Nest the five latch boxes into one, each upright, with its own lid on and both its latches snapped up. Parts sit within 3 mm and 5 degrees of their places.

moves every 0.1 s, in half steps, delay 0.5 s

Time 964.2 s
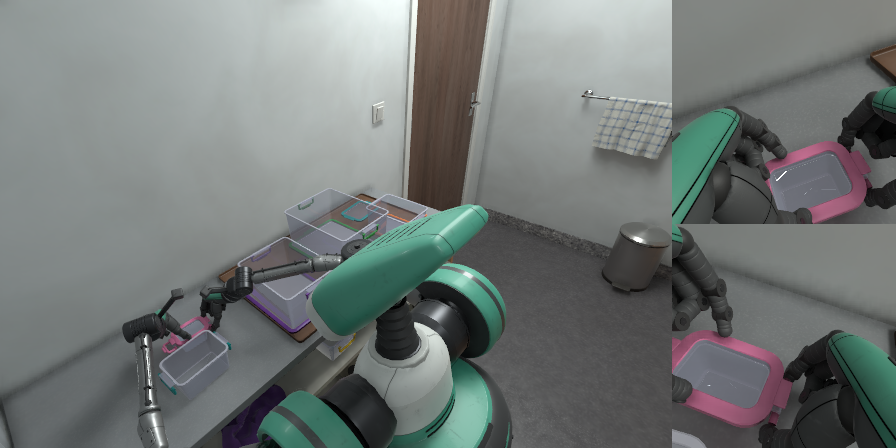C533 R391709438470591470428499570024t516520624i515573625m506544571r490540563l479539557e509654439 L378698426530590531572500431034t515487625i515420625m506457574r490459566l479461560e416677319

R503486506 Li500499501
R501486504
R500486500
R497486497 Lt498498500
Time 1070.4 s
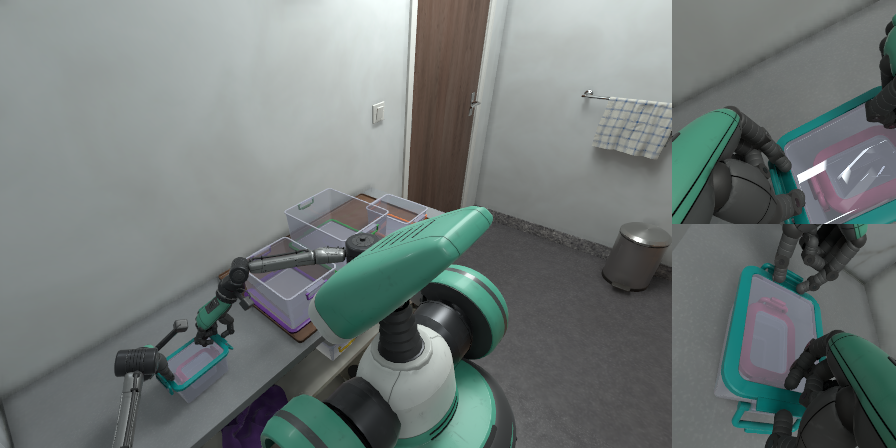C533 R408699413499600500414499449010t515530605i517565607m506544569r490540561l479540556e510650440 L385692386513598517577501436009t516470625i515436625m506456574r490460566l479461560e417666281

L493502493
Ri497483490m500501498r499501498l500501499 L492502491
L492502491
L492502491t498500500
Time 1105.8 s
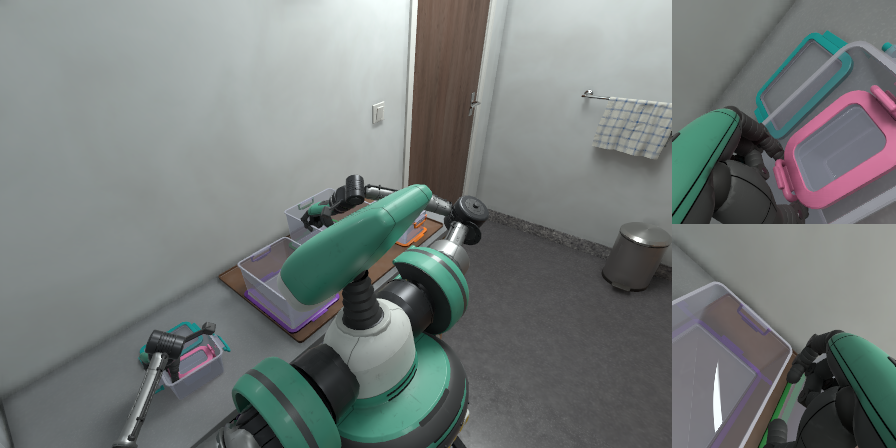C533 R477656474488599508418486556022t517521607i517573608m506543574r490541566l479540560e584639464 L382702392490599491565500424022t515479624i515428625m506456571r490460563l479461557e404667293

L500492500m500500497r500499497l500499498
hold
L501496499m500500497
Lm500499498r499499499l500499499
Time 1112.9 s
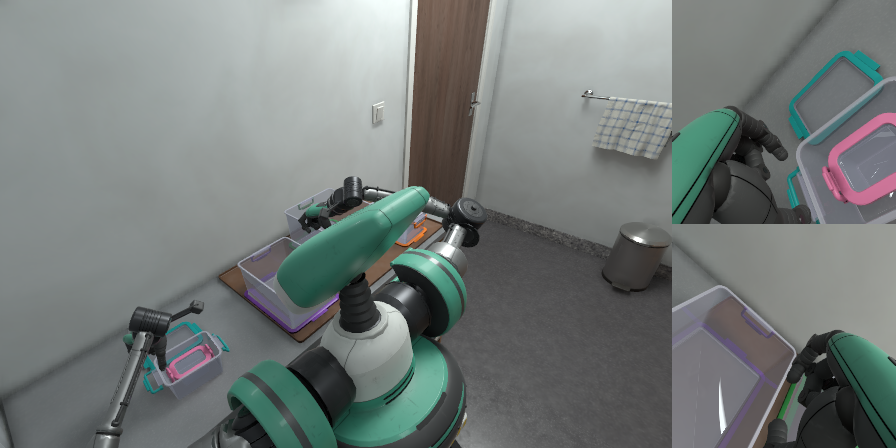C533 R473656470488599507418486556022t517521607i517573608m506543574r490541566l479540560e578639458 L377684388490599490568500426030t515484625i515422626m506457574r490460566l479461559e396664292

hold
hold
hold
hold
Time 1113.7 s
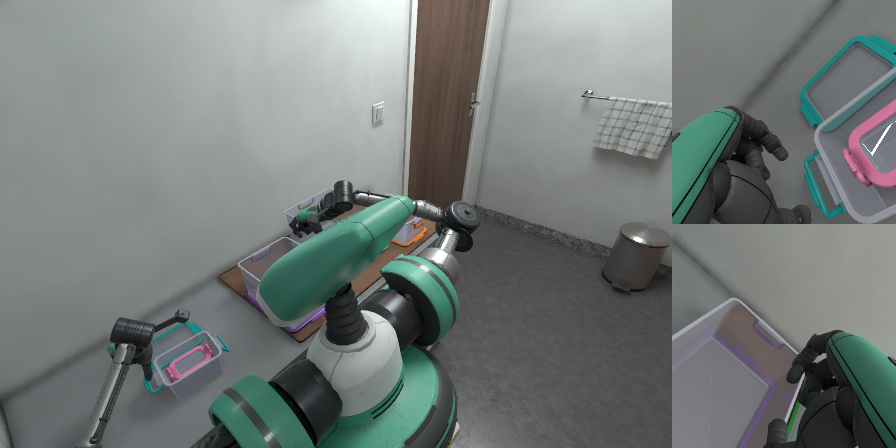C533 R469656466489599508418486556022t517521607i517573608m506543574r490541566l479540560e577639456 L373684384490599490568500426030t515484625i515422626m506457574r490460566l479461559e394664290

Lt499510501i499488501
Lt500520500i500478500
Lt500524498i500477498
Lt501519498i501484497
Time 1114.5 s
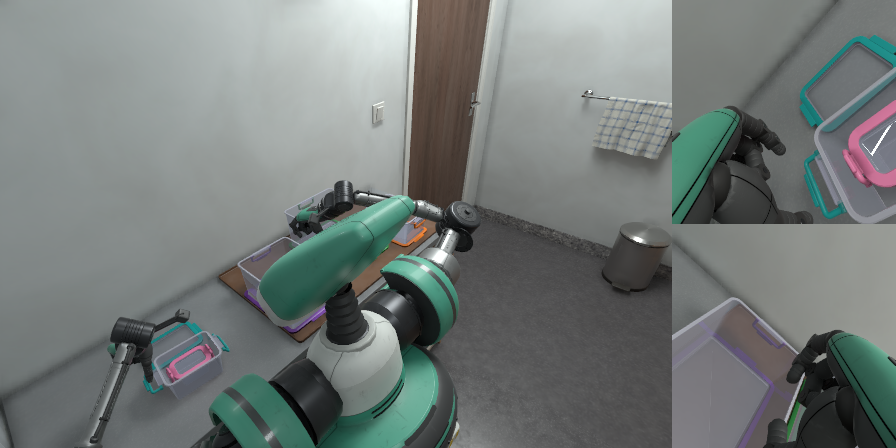C533 R470656467488599508418486556022t517521607i517573608m506543574r490541566l479540560e577639456 L374684384490599490568500426051t515497625i515405626m506457574r490460566l479461559e394664290

hold
hold
hold
hold
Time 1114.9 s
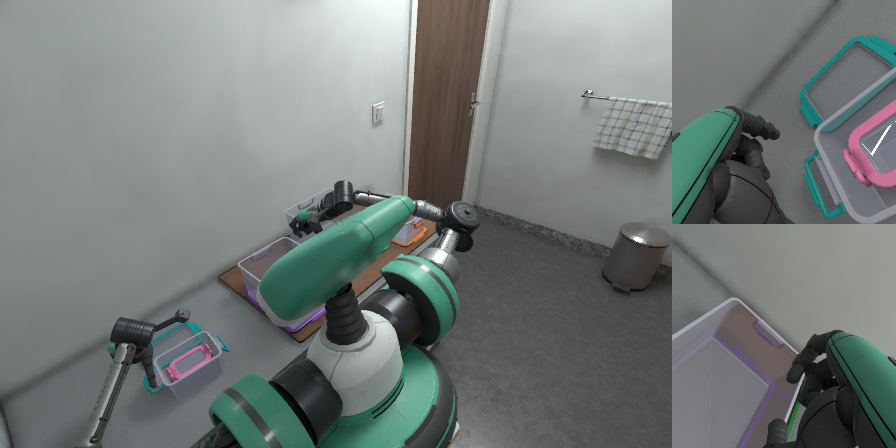C533 R470656467488599508418486556022t517521607i517573608m506543574r490541566l479540560e577639456 L374684384490599490568500426072t515512623i515394624m506457574r490460566l479461559e394664290

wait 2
R489502497500496500500 L497500503500504500500t500492502i500508502
R476508493500492500500 L494500506500508500500t500487502i500514502
R458514488500486497500 L491502511501512499500t500485500i499516498
R439520484500480497500 L487502515501518496500t500488496i500512494
R420526481500474497500 L483502520501524496500t500491492i500510487
R407530476500470497500 L478504524501528496500t500489485i501511485
R401532473499470496500 L478504527501532496500t501490486i501511489
R401532473499468496500e411496523 L477504528503534497500t501489489i501505494
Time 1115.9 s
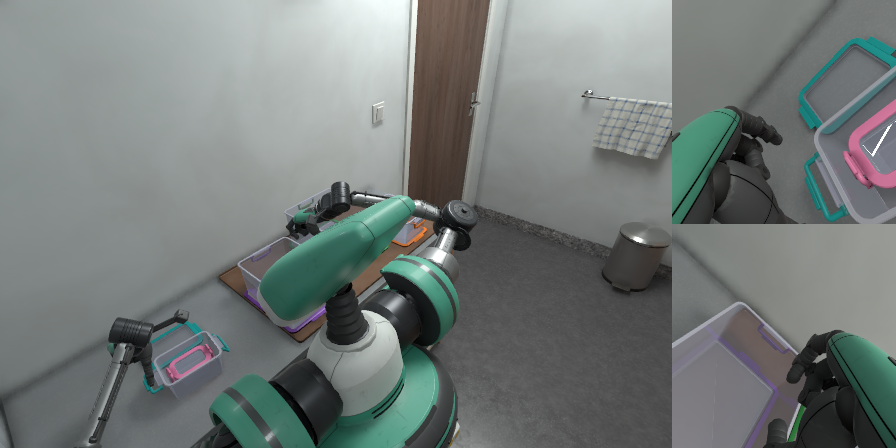C533 R465658465489599507415487551022t517521607i517573608m506543574r490541566l479540560e573638458 L373684386490599491564500423053t515501625i515408625m506457574r490460566l479461559e394664290

R401532473500468497500e409496516 L477504528503532497500t500495495i500502498
R401530473501468499500e405498509 L477504528501532496500i500502499
R401530473500468497500 L478502527500534497500t500499500
R403532472500468497500 L478506527503534497500t500497499i500504499m500500498r500500498l500499499
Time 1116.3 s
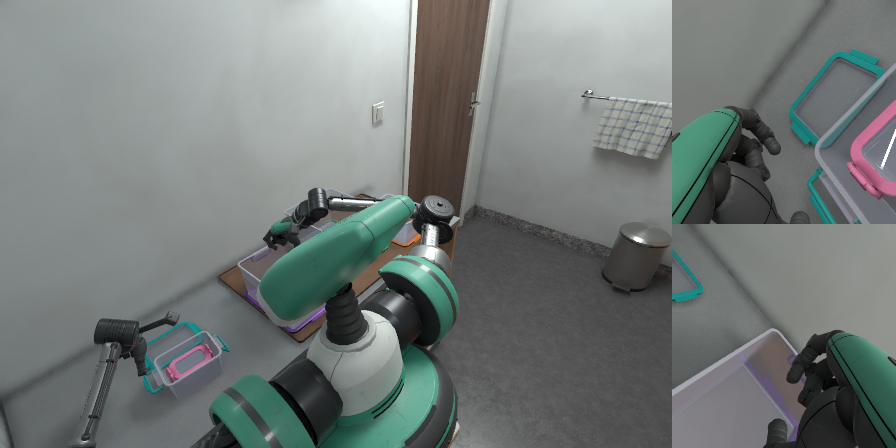C533 R446664460491599504406490532022t517521607i517573608m506543574r490541566l479540560e556638465 L369685391492599493547498412031t516486611i516423609m506457574r490460566l479461559e393665293

R404538473500468497500 L477508528503532497500t501500500i500501500m500500501r499500500l500499501
R407542476500470497500 L476506527501532496500t500498500i500502500m500500499r500500499l500499500
R414550478500472497500 L477514528500532497500t501500501i500499501m500500501r500500501l500500501
R420558478500474497500 L477524528501532496500t500499500i500501500
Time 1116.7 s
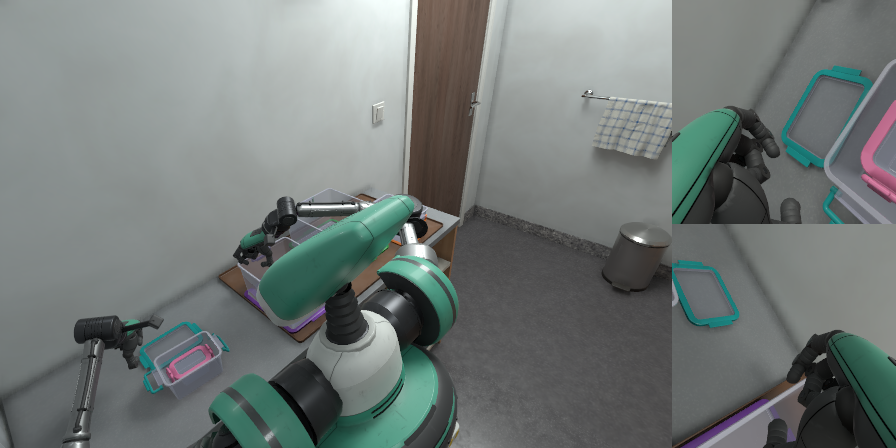C533 R425670454494600502401493509022t517521607i517573608m506543574r490541566l479540560e536637467 L364686397493600496524497403025t516481606i516426607m506457574r490460566l479461559e392667299

R425568481500476500500e423530469 L478538527501532496500i500499500
R430576482500478500500 L477550525501532499500
R432580482501478499500 L478560527501532499500
R435578482500478497500 L478562527503532497500
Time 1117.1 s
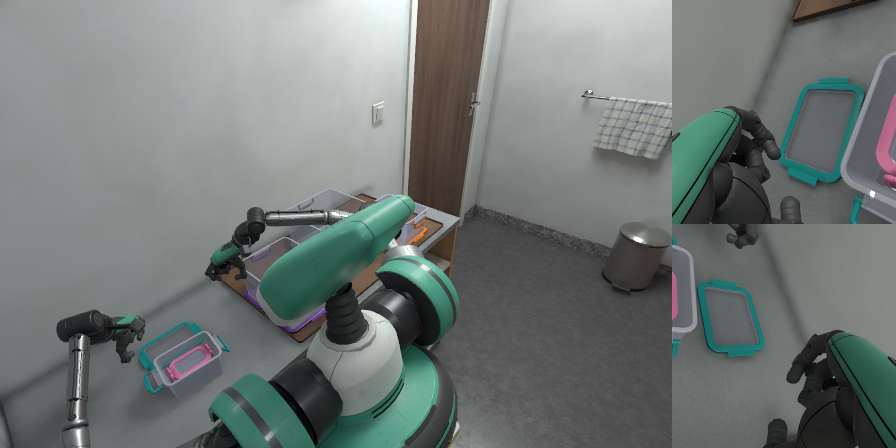C533 R406680449497600501401497487022t517521607i517573608m506543574r490541566l479540560e515642464 L359688403495600498500498400022t516479606i517428607m506457573r490460565l478460559e391668309

R441570485499482499500 L481558521500528497500
R449558488500484500500 L486548517500522500500
R465540492501488501500 L490534513500514500500
R480524494501492501500 L493520507500508500500
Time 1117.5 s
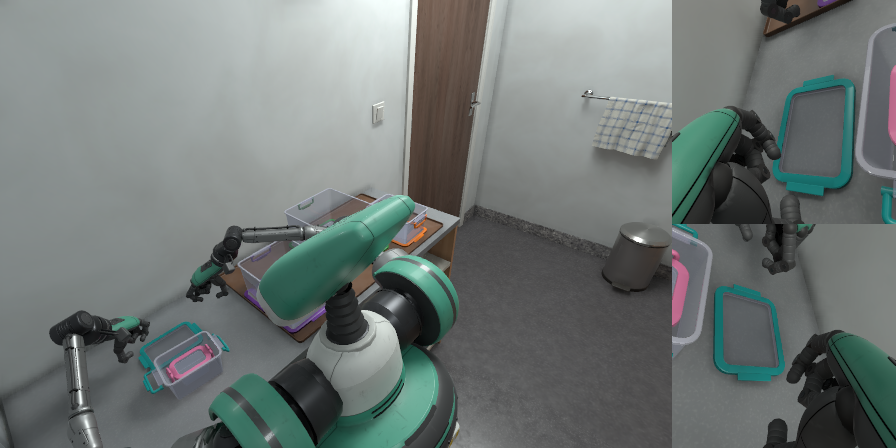C533 R391695444499600500405499470022t517521607i517573608m506543574r490541566l479540560e498649456 L354698409498600499476499403022t517479606i517427607m506457574r490460566l478461560e392670320

R492512497 L497508503500504500500
R497504500500500500500
hold
R500498500
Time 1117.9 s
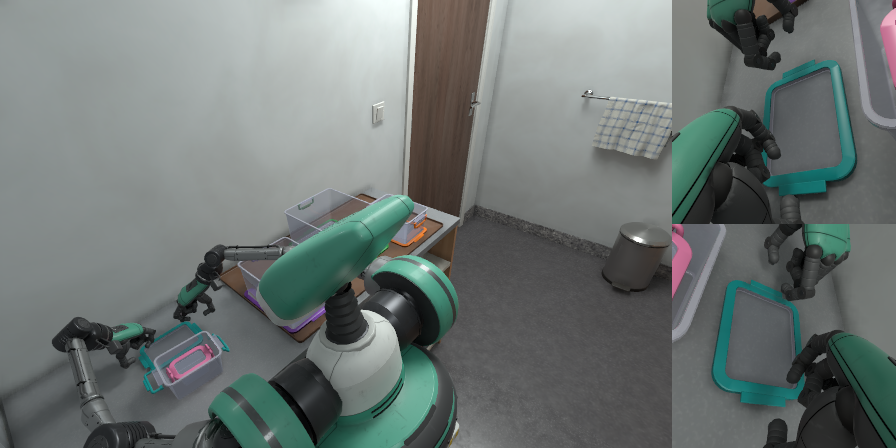C533 R380708442500600500409500459022t517521607i517573608m506543574r490541566l479540560e484656443 L351709413500600500460500409022t516479606i517427607m506457574r490460566l478461560e393670331

hold
hold
R500504497 L501504499
R499510496 L503512500
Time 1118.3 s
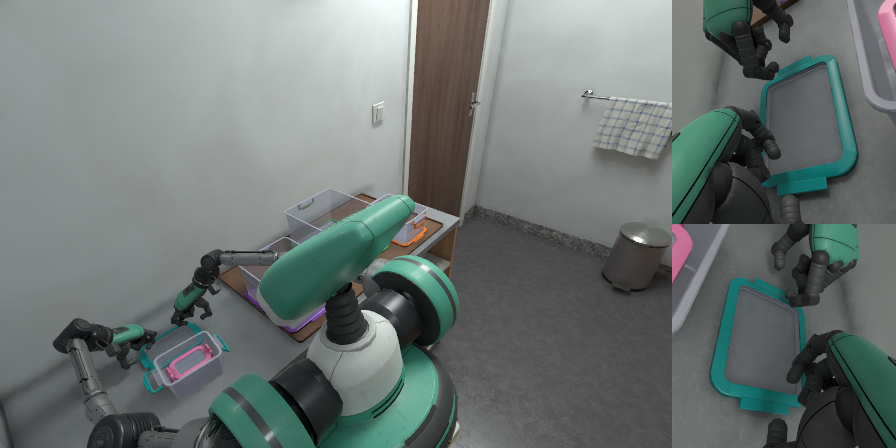C533 R379710441500600500409500458022t517521607i517573608m506543574r490541566l479540560e482656440 L351710413500600500458500409022t516479606i517427607m506457574r490460566l478461560e394669333

R499522493 L501520501
R499528493 L501526501
R499530496 L501526501
R499524499 L500522500501500501500
R500516500 L501514499
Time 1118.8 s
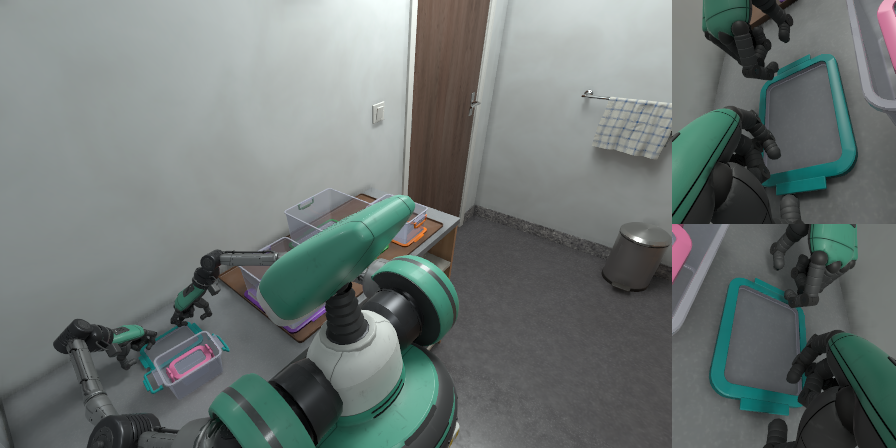C533 R379711441500600500409500458022t517521607i517573608m506543574r490541566l479540560e482657440 L351711413500600500458500409022t516479606i517427607m506457574r490460566l478461560e394670332

R501510499 L501506499
L501506499i500500501
hold
Ri499501501 Li500500502
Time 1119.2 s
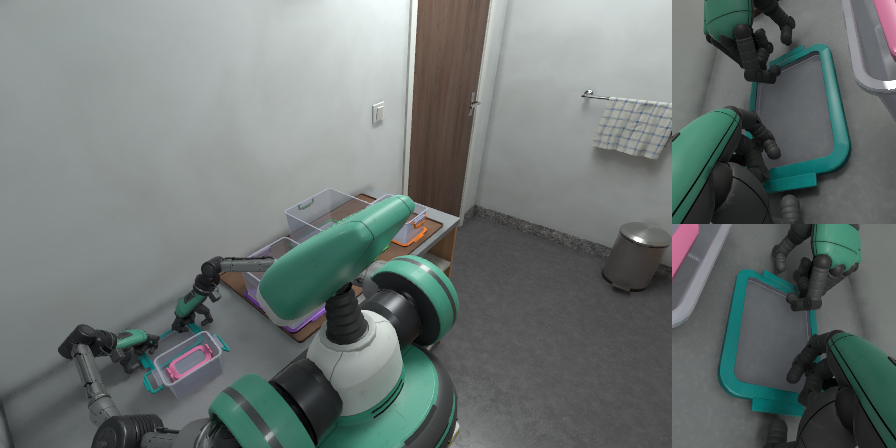C533 R378717440500600500409500458022t517521607i517573608m506543574r490541566l479540560e481659438 L351716414500600500458500409022t516479606i517427607m506457574r490460566l478461560e395672333

hold
Rt500502500i500498501 Lt500497500i500502502
Rt500505500i500496501 Lt501495500i501504501
hold
Ri500495501 Li500505501
Rt500502500i500496501 Lt500498500i500504501
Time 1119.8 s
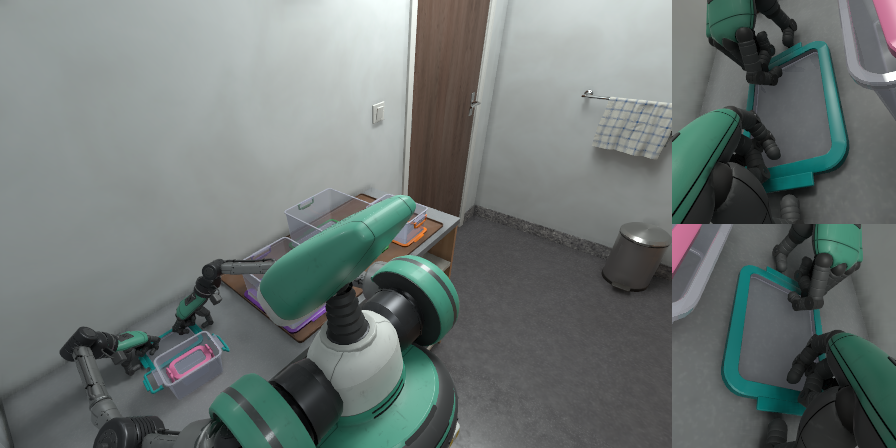C533 R378717440500600500409499458021t517521607i517572607m506543574r490541566l479540560e481660438 L351716414500600501458501409021t516479606i517428607m506457574r490460566l478461560e395672333

Ri500496501 Li500504501
Rt501502500i501495501 Lt499503500i500504501
Rt501503500i500501500 Li501504501
Rt500500499i500499499 Lt500498499i500501500
Rt500502498i500496498m500500499r500500499l500500499 Lt501494499i501503499m500500497r500500497l501500498
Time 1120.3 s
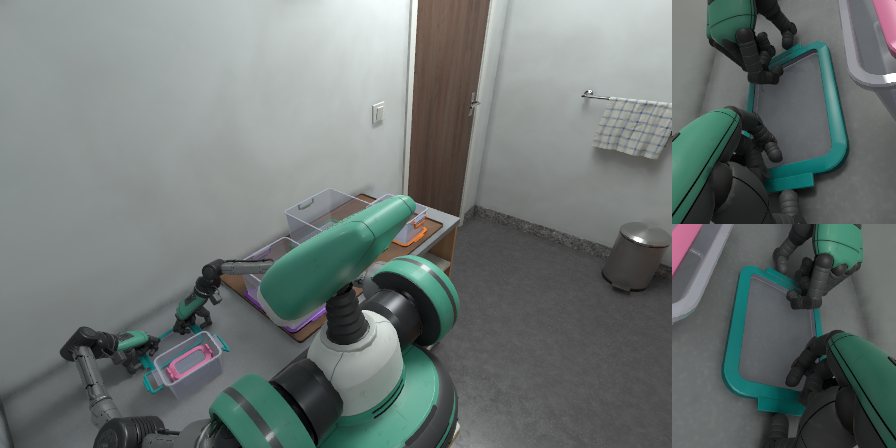C533 R378717440499600500409499458014t517526607i517567607m506543574r490541566l479540560e481660438 L351716414500600501458501409014t517474606i517433607m506457574r490460566l478461560e395672333

Rt500504498i501493498m500500497r500500497l500500497 Lt501491498i501505498
Rt500506498i501492498 Lm500500497r500500497l501499497
Ri501492498m500500497r500500497 Li501507498m500500497r500500497l501500497
R503500503t501506498m500500497r500500497l501500498 L499504499t501494498m500500497r500500497
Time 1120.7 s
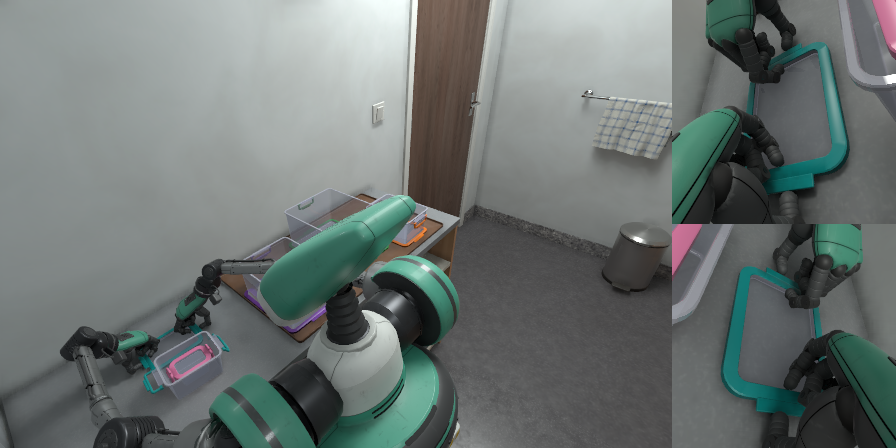C533 R378717440500600500409499458012t517528607i518566607m506543574r490541566l479540560e481660438 L351716414500600501458501409014t516476606i518436607m506457574r490460566l478461560e395672333

R501498504m500500497l501501498 L499500499m500500497r500500497l500500498
R500492503m500500497r500500497l501501498 L499494499m500500497r500500497l500500498
R500486503m500500497r500500497l500500498 L499488499m500500497l500500498
R501474501 L499476499i501509496m500500497r500499497l500499498
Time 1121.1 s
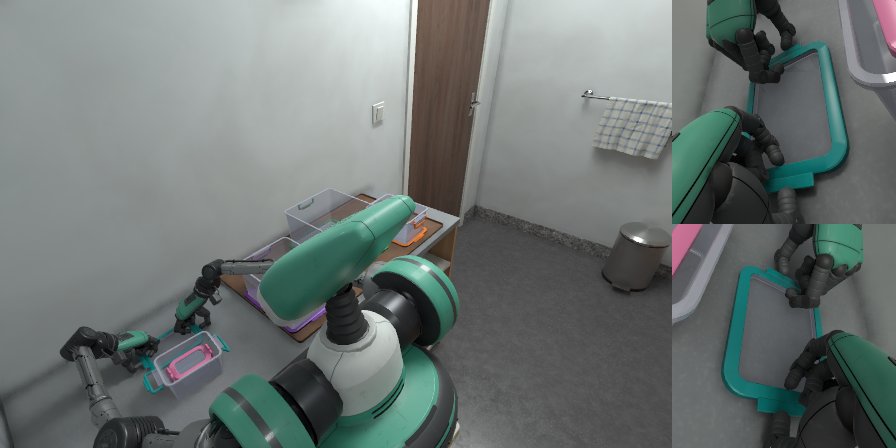C533 R378717439500600500409499458011t516528606i517566607m506543571r490541563l479540557e481660438 L351716414500600501458501409011t517472606i518435607m506457570r490460562l479460556e395672333

R501468501i502491496m500500497r499501497l500500498 L500466497
R501466501 L500464497i501508496m500499498l500499498
R503468500e503480511 L499468499
R501476501m500501498r500501498l500501499 L499476499m500499498r500499499l500499499
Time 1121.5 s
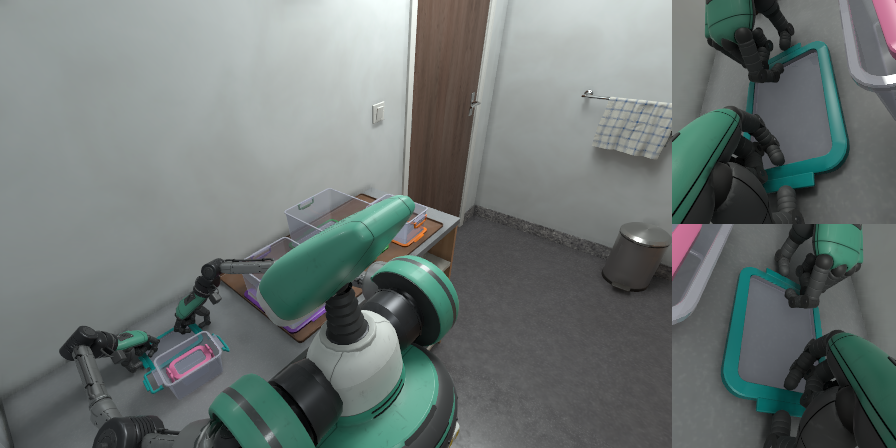C533 R378716440500600500410500457011t516529606i517566608m506543567r491541560l479540554e481659438 L351715414500600500458500409010t517471606i518435608m506457566r490460559l479460554e394672333

R501484501 L499482499
hold
Lr499498499
R501500501
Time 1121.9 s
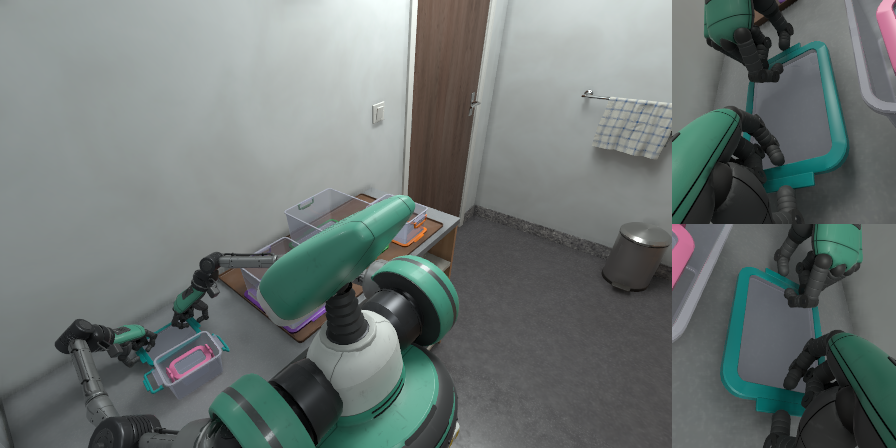C533 R378709440500600500409500458011t517529606i518565608m506543564r490541557l479540552e482656440 L351709414500600500458500409010t516471606i518435608m506456564r490459557l478459552e394670332

hold
R501498501 L500498500
R501488501 L500488500
R501476501 L500476500
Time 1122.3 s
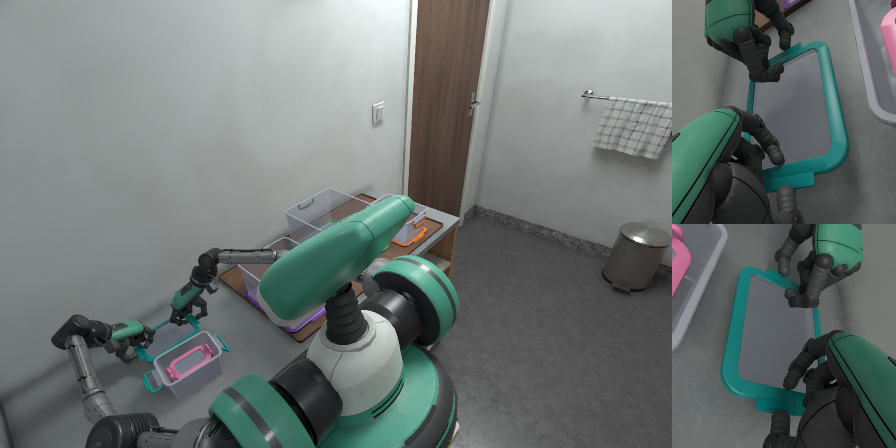C533 R378707440500600500409500458011t517529606i518565608m506544563r490542556l478541552e482655441 L351706414500600500458500409011t516471606i518435608m506455562r490457556l478458551e393669332

R503456500 L499456499
R501440499 L500440497e490472498
R500432500 L499432499t502496499e489468500
R501434499t501504499m500501500r500501500l500501499 L499434499
R503450500 L500450500
R501464501 L500464500
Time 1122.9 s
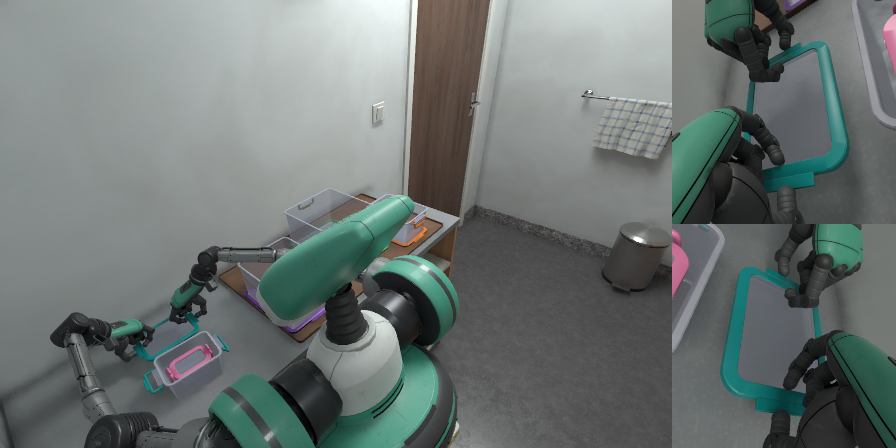C533 R378704440500600500409500458011t517529606i518565608m506544563r490542556l478541552e482653441 L351703414500600500458500409011t516471606i518435608m506455562r490457556l478458551e393667332

R501482501500500500500 L499482499
hold
hold
hold
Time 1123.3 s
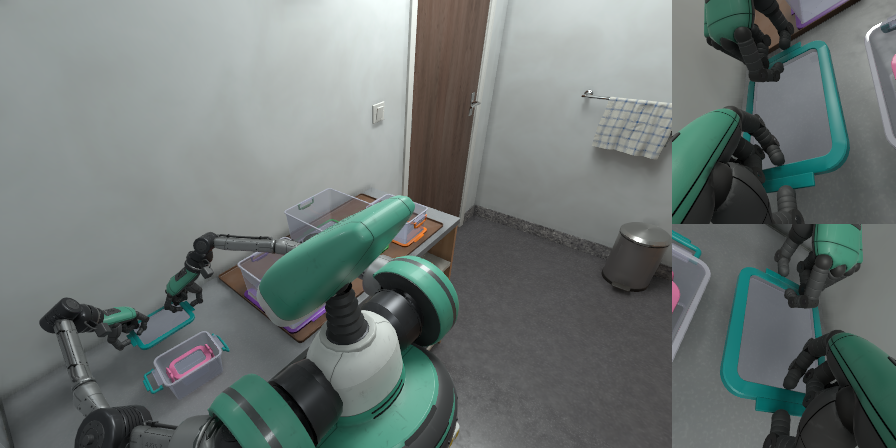C533 R378690440500600500409500458011t517529606i518565608m506545563r490542556l478542551e482647442 L351690414499600500458500409011t516471606i518435608m506455562r490457556l478458551e391661333

B496498500
B487491500
L503498497 B475483500
B467478499
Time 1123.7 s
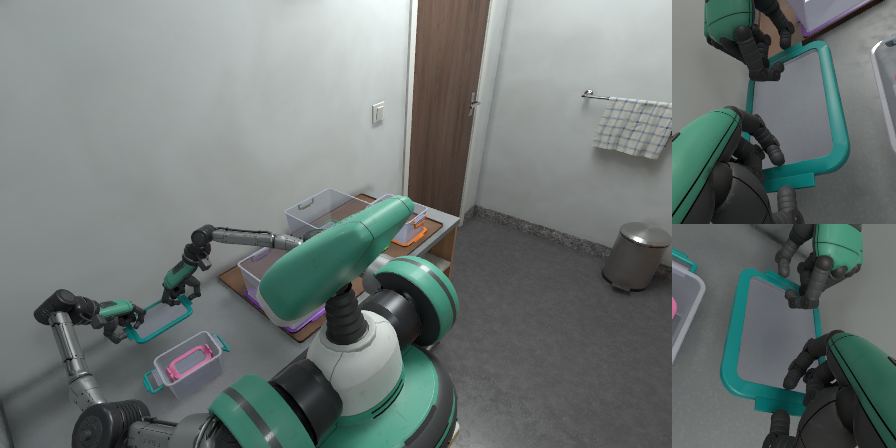C533 R378687440500600500410500457011t517529606i518565608m506545563r490543556l478542551e482646442 L351686414500600500458500409011t516471606i518435608m506455562r490457556l478458551e391660333

B467479499
B476484499
hold
L484512501
hold
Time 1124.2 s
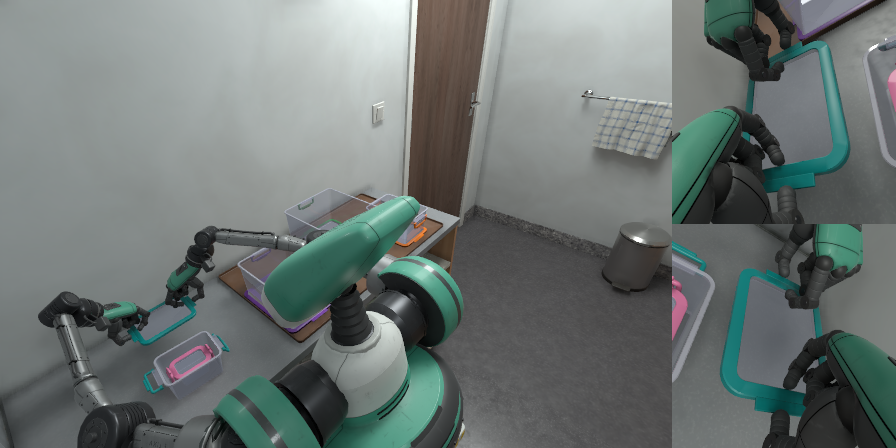C533 R385688438501600500410500457011t517529606i518565608m506545563r490543556l478542551e492646440 L358687412500600500458500409011t516471606i518435608m506455562r490457556l478458551e401660331

hold
hold
hold
hold
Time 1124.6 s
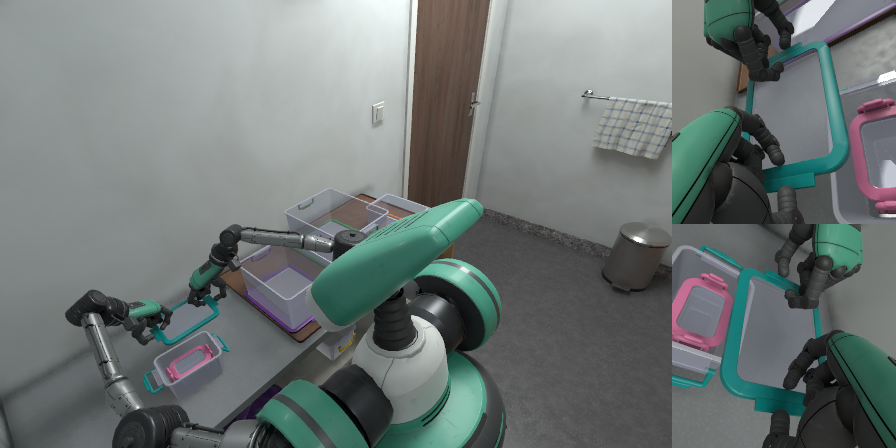C533 R398686436499600500409499458011t517529606i518565608m506545563r490543556l478542551e500646439 L371685410499600500458500409011t517471606i518435608m506455562r490457556l478458551e409660330

Rt501504499i501491495
hold
hold
R503498497 L503498497500500500500
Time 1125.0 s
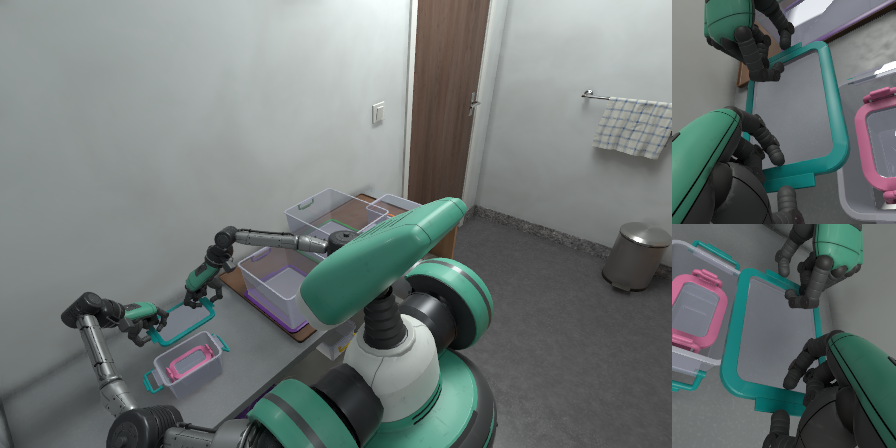C533 R396687437500600500409500458012t517529606i518565608m506545563r490543556l478542551e499646439 L369686411499600500458500409011t517471606i518435608m506455562r490457556l478458551e408660330

R504502493 L504500490
R507506485500502500500 L506504483500502500500t502496499i501509495
R512512469500504500500 L509510469499504499500
R519514454499506499500 L512512455499504499500
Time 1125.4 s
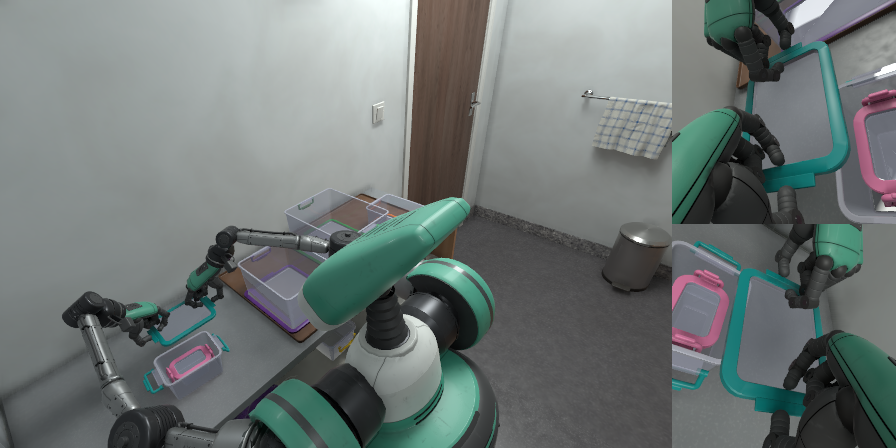C533 R396687437500600500409500458012t517529606i518565608m506545563r490543556l478542551e499646438 L369687411500600500458500409011t517471606i518435608m506455562r490457556l478458551e408660330

R525516437499508499500 L518514441499504499500
R528516428499508499500 L519516434499506499500
R526516432497508497500 L519516437499506496500
R520514444496508499500e511496511 L515514446499506496500
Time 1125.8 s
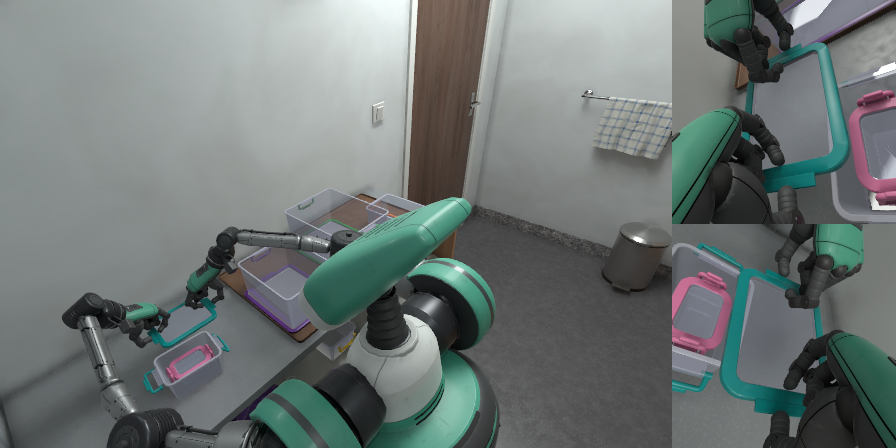C533 R397688434500600500409500458012t517528607i518565608m506545563r490543556l478542551e502647441 L370687408499600500456500410011t517471606i518435608m506455562r490457556l478458551e408662327

R516512459 L510510462
R510506473 L509506475499502499500
R506502486499502499500 L504502487
Rt503506498 L500500494
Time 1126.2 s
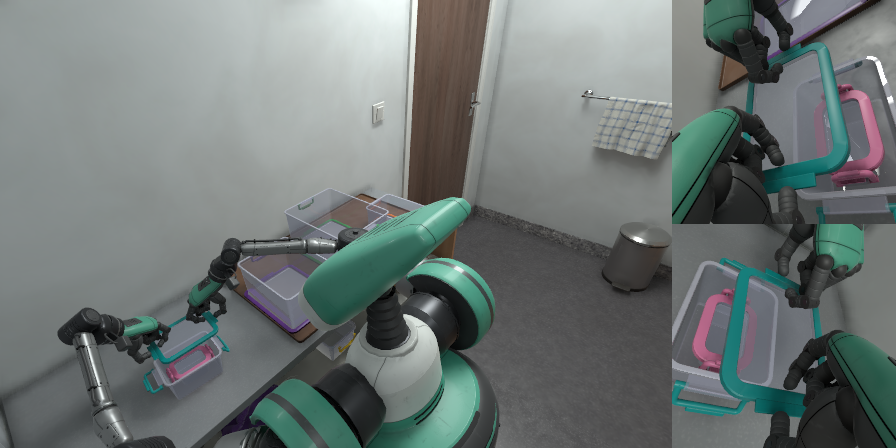C533 R402691421501600499407500462012t516528607i518565608m506545563r490543556l478542551e506648446 L373690396500600499453499412011t517472607i518435607m506455562r490457556l478458551e408667314

hold
hold
R501500501
hold
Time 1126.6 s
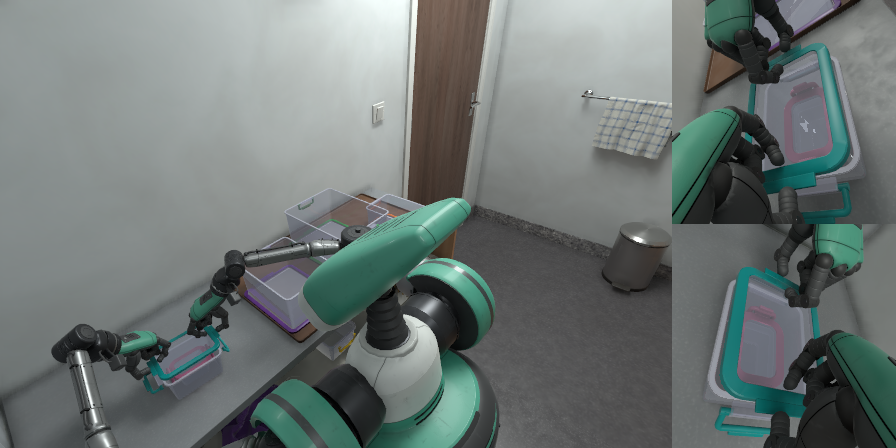C533 R405693413501600498406500465012t516528607i518565608m506545563r490543556l478542551e508648446 L376692389501600498450499413012t517472607i518435607m506455562r490457556l478458551e408669308

hold
R506500500506502503500 L504502499504500504500
R507502499510504507500 L506502497508500506500
L504500499507500504500
L501500499
R501500501
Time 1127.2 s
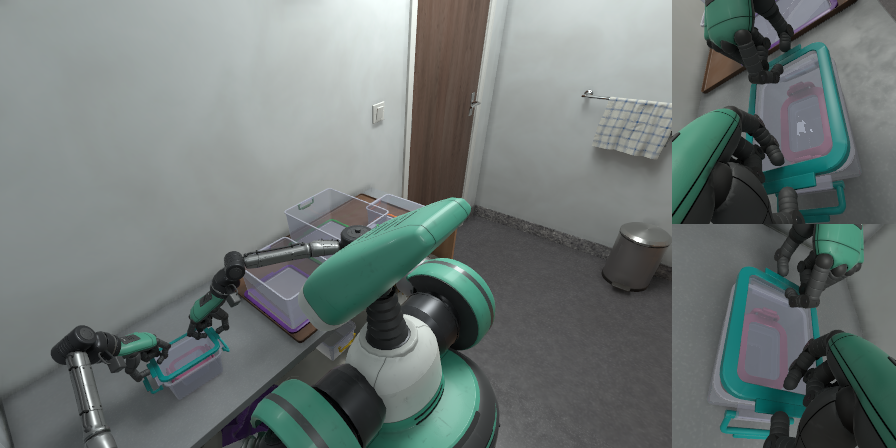C533 R405693413502600498406501465012t517528607i518565608m506545563r490543556l478542551e507648446 L376692389502600498450499413012t517472607i518435607m506455562r490457556l478458551e408669308

R501500501
hold
hold
R501504501 L500504500500500500500
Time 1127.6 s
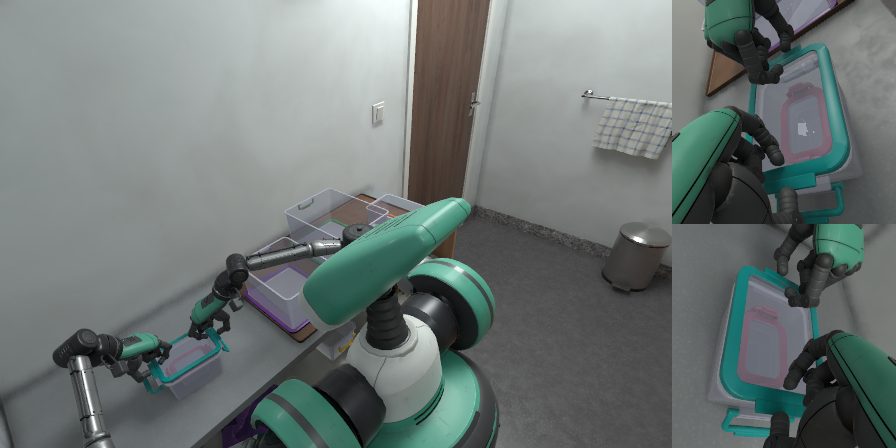C533 R406693412499600502406499466012t517528607i518565608m506545563r490543556l478542551e509647448 L376692389498600502449501414012t517472607i518435607m506455562r490457556l478458551e409670306

R501510501 L499510501
R501512501501502499500 L499514501
R501512501 L499514499501500499500
R500510500 L500510497
R501510499 L500508497500500500500
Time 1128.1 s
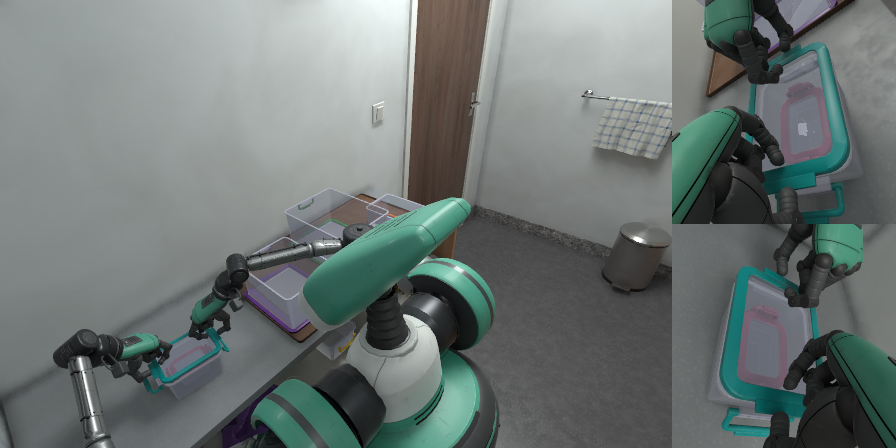C533 R406694412499600502406499466012t517528607i518565608m506545563r490543556l478542551e509647448 L376693389498600502449501414012t517472607i518435607m506455562r490457556l478458551e409670306

R501508501 L500506500
R501506501 L500506500
hold
hold
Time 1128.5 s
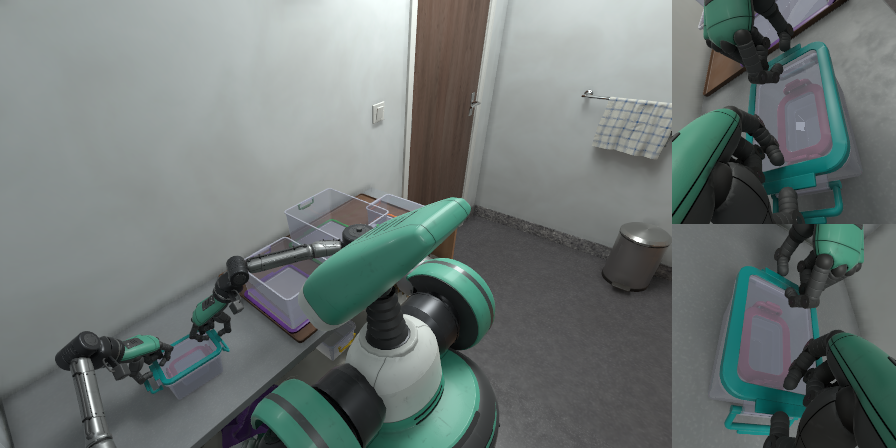C533 R406696413499600502406500466012t517528607i518565608m506545563r490543556l478542551e509648447 L376696389499600503449502414012t517472607i518435607m506455562r490457556l478458551e409671305

hold
Rt502503499i500496498 Lt501497499i501504499
R501500501t499500500i500499500 Lt501500500i500501500
Rt500499500i500501500 Lt500501500i500499500
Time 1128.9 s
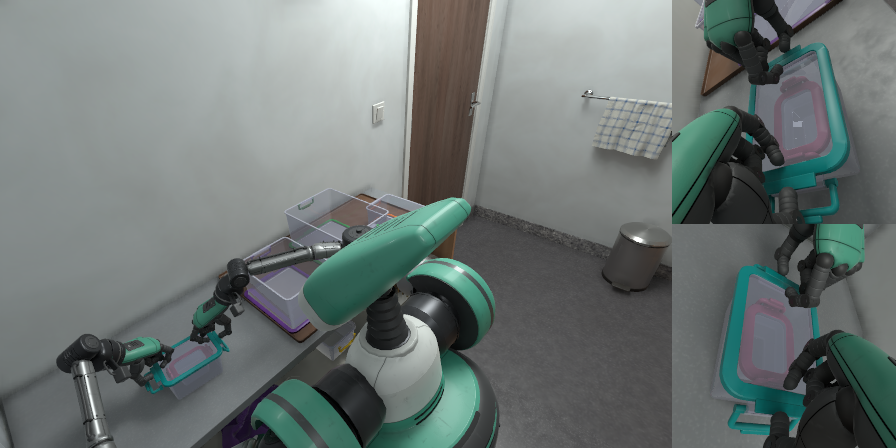C533 R406698413499600502406500466012t517528607i518565608m506545563r490543556l478542551e509649447 L376697389499600502449501414012t517472607i518435607m506455562r490457556l478458551e410671305

Rt500498500i500502500 Lt500502500i500498500
Rt500497500i500503500 Lt500503500i500497500
Rt500496500i500504500m500500501r500500501l500499501 Lt499504500i499496500m500500501r500501501l500500501
Rt500495500i499506500m500499505r500500503l500498503 Lt499506500i499494500m500501506r500502504l501502503
Rm500498507r500499504l501498505 Lt500504499m500501508r500501503l501503504
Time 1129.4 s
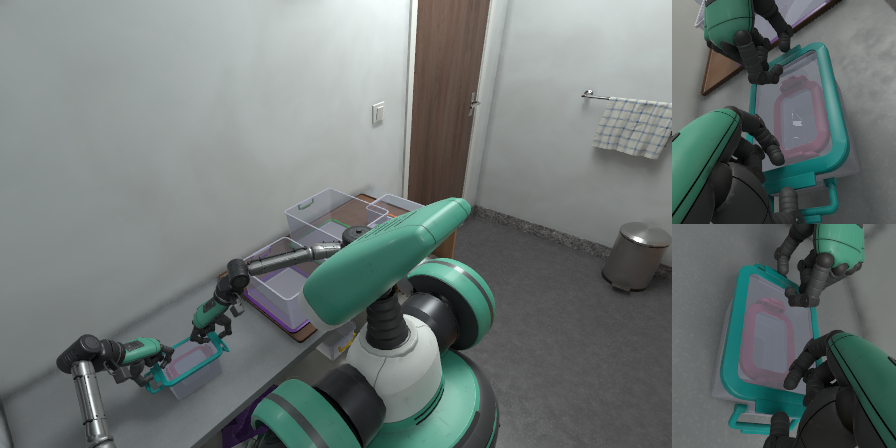C533 R406698413499600502406500467013t516527607i518565608m506545563r490543556l478542551e509649447 L376697389499600502449501414012t517472607i518435608m506455562r490457556l478458551e410671305

Rm500498508r500498507l500499503 Li499497500m500501509r500501506l501502505
Rm500500506l501499505 Ll500501504
R501496499t500500499m500500504r500500503 L500496500m500500504r500500502l500500503
R501490499r500500502l501499504 L500490500r500500502
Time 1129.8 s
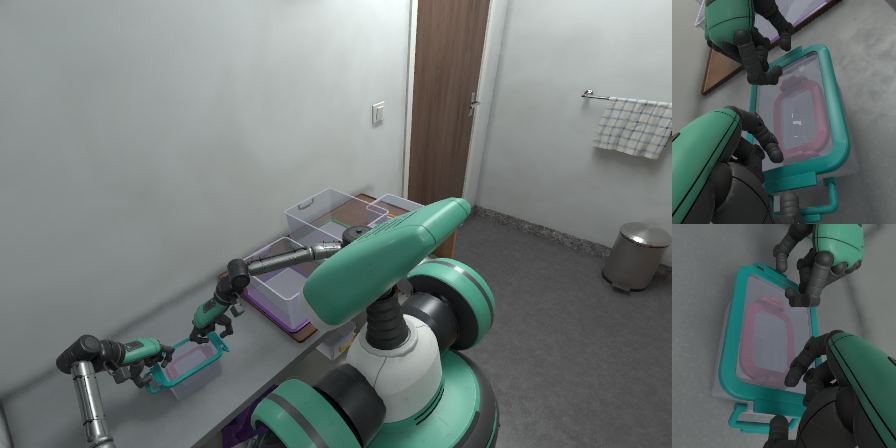C533 R406698413499600502406500467019t516523607i518570608m506545564r490543557l478541552e509649448 L376697389499600502449501414019t516477607i517430608m506456564r490458557l478459552e410671305

R500480500m500500502r500500502 L500482500r500500502l501500502
R500472500m500500501 L503472500
R500466500r500499501 L503466500r500500502
R501464499 L500464500
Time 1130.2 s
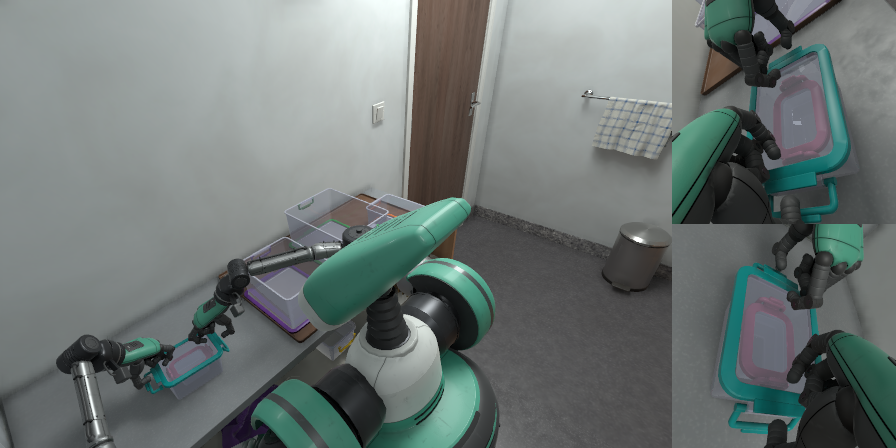C533 R406698413499600502406500467022t516521607i517573608m506544573r490541564l479539557e509649448 L376697389499600502449501414022t517479606i517428607m506457573r490459563l478461557e410671305

R501468499 L500468500r500501501
R500476500e500484500 L500476500r500501501
R500486500e500486500 L500486500
hold
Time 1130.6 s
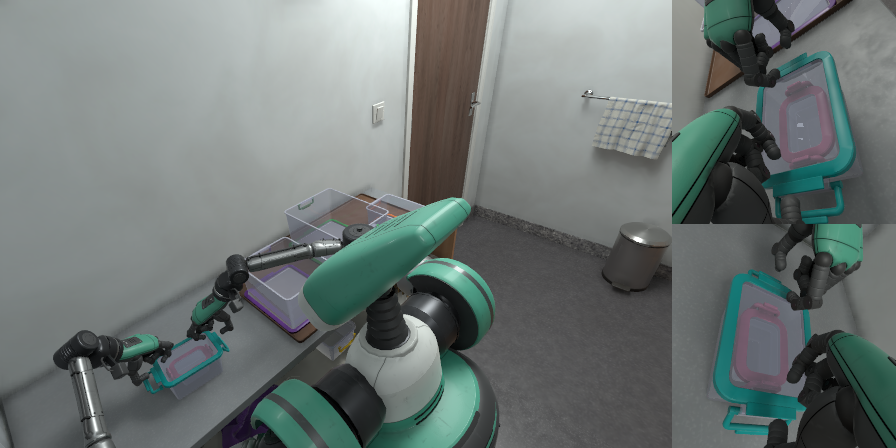C533 R406692413499600502406500467022t516521606i517573608m506543574r490541566l479539559e509646448 L376692389499600502449501414022t517479606i517427607m506457574r490459565l479461559e409669306

R500498500
hold
hold
Lt500500501i500499502
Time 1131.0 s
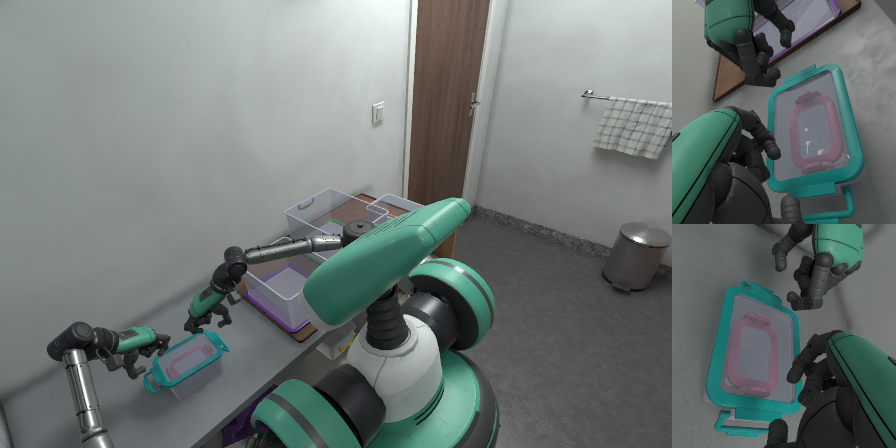C533 R406687413499600502406500467022t516521606i517573608m506543574r490540566l479539559e509643448 L376687389499600502449501414022t517479606i517427607m506457574r490460566l479461559e408668307

Lt500505509i498492511
Lt502516516i498480516
Lt500527516i499474514
Lt499526509i501479506
Lt498517502
Lt498508499i501494499
Lt499503499
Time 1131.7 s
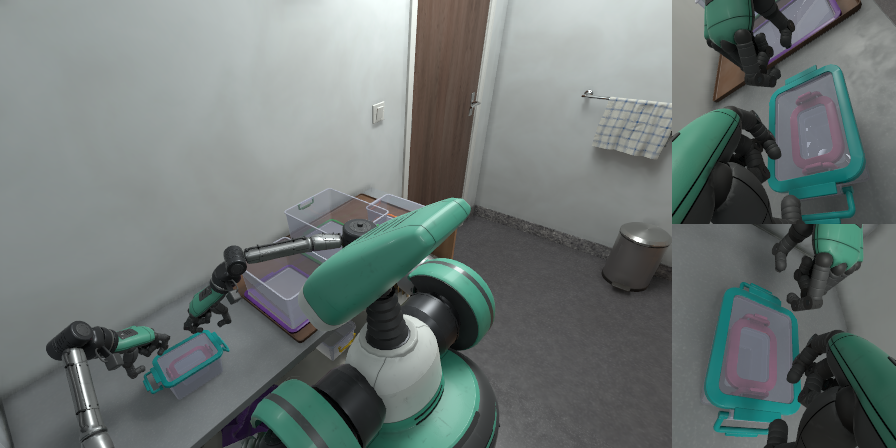C533 R406687413499600502406500467022t516521606i517573608m506543574r490540566l479539559e509643447 L376687389499600502449501414027t517481611i515422615m506457574r490460566l479461559e408668307

Lt499502499
hold
hold
hold
